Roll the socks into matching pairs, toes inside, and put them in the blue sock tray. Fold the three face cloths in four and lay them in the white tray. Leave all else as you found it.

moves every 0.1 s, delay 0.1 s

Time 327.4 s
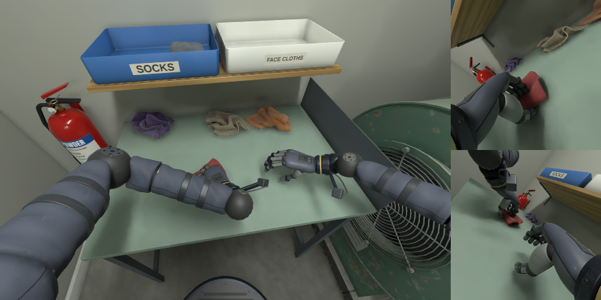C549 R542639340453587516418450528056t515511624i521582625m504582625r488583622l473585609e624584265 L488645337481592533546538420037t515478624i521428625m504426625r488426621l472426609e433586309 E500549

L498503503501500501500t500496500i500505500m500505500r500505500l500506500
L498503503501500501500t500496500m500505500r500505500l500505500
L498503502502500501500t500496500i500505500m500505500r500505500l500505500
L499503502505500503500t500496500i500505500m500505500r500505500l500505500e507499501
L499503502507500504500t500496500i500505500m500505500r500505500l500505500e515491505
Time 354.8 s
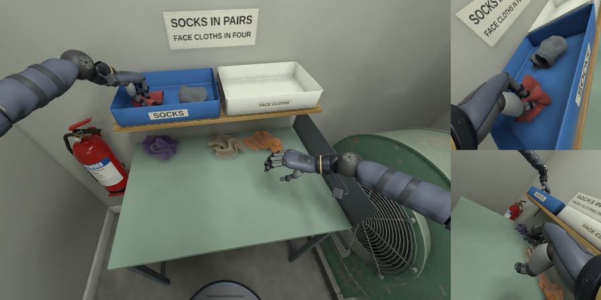C549 R542638340453587516418450528056t515511624i521582625m504582625r488583622l473585609e625584265 L423599395509599514445517418004t521466625i522447627m505449627r487453622l472451609e385554293 E500549

L499500499496499502500t497471488i498515494m499505496r500493501l499494501
L499500498495500503500t495494496i499496498m499490498r499484501l499485501
L499500499495500503500t494509499i499485499m499482499r499478501l499480501
L499499499496500503500t494512499i499484499m500485499r501486500l500486500
L499498499496500503500t495513500i498486498m500486499r501491499l501493499
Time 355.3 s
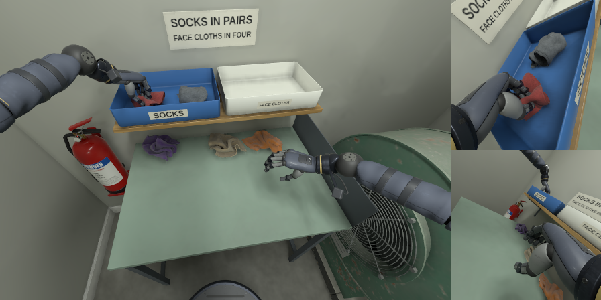C549 R542638340453587516418450528056t515511624i521582625m504582625r488583622l473585609e625584264 L422599395505600507445508417023t516472624i522434626m504434625r487433623l471432610e387552295 E500549

L499498499495500503500t498507500m500490499r501496499l502495499
L500499499495500503500t500501500i499499499l501496499
L500499499496500503500i501502501m500500501
L499498499496500503500l500499500e507492506
L500498499495500503500m500503501
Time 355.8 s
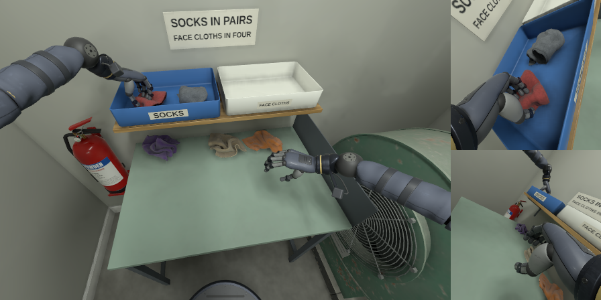C549 R542638340453587516418450528056t515511624i521582625m504582625r488583622l473585609e625584264 L421598394499600499445498416035t515477624i521429625m504427625r488429622l472427609e391549298 E500549

L501498500495500503500i500501500m500503500
L501498501496500503500
L501498502496501503500
hold
L501500500499500501500
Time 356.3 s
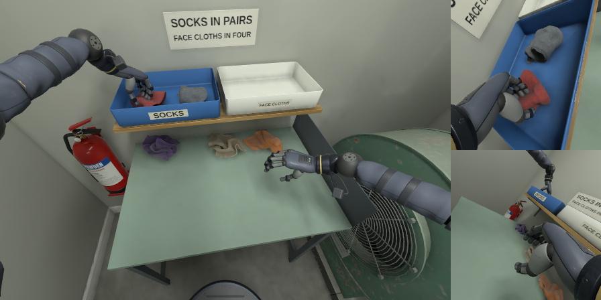C549 R542639340453587516418450528056t515511624i521582625m504582625r488583622l473585609e624584264 L422597394494599491445490417033t515477624i521430625m504430625r488429622l472427609e396547302 E500549

hold
hold
hold
L500494500501500499500
L499487500502500499500
